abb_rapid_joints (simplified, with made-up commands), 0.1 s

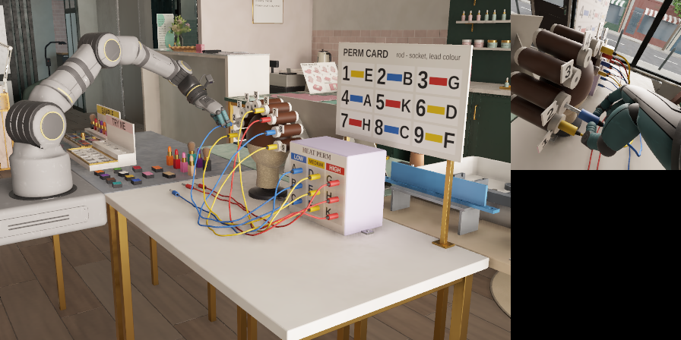R joints -27 46 -3 65 134 -72 -37, 620 109 201, 47 -2 -88, -5 -100 0, 4, tips 15 27 90, 15 49 92, 6 37 54. Torso joints 580. Base. Camera -204 -1298 486, 53 81 -25, 83 -55 0
MoveAbsJ [-26.7,45.9,-2.7,64.7,134.3,-71.8,-36.9], v10, fine, tool0;
g_MoveTo 3.6;
Set_thumb [15.2,26.8,90.3];
Set_index [15.5,48.6,92.1];
Set_middle [5.7,37.5,54.2];
Set_torso [580.0];
Set_base [0.0,0.0,0.0];

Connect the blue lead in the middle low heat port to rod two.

MoveAbsJ [-26.1,47.6,-2.5,61.4,134.5,-72.7,-38.4], v150, fine, tool0;
g_MoveTo 0.0;
Set_thumb [16.2,37.8,85.3];
Set_index [17.5,38.6,86.1];
Set_middle [5.7,37.5,53.2];
Set_base [0.1,0.0,0.0];
